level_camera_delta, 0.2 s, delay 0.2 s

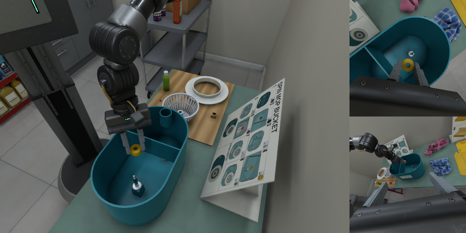R -466 245 261, 83 55 4, -15 30 -94, 110. L -112 486 327, 10 94 -32, -95 0 -31, 30. Base. Camera 705, 0 74 68, 100 0 0

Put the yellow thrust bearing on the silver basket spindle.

R500500500500500500500 L485545462499496499470 B500500500
